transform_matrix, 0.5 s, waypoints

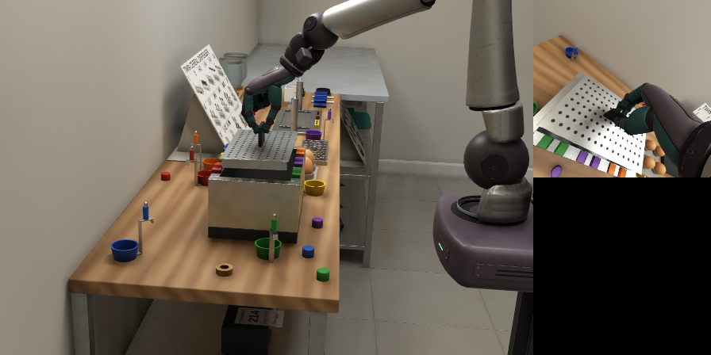R 516 -166 212, 1 -1 -100, 100 0 1, 3, tips 15 38 125, 23 57 125, 7 56 126, -10 43 56, -22 42 51. Base. Camera 376 1267 593, 8 -94 -33, -99 -10 3
matrix: 0.005 1.000 0.008 0.516 1.000 -0.004 -0.005 -0.166 -0.005 0.008 -1.000 0.212; gripper: 0.003; thumb: 0.015 0.038 0.125; index: 0.023 0.057 0.125; middle: 0.007 0.056 0.126; ring: -0.010 0.043 0.056; little: -0.022 0.042 0.051
base: 0.000 0.000 0.000

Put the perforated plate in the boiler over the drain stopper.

matrix: -0.027 1.000 0.013 0.514 1.000 0.027 0.014 -0.166 0.013 0.013 -1.000 0.166; gripper: 0.000; thumb: 0.016 0.052 0.120; index: 0.022 0.050 0.123; middle: 0.006 0.048 0.123; little: -0.021 0.042 0.051
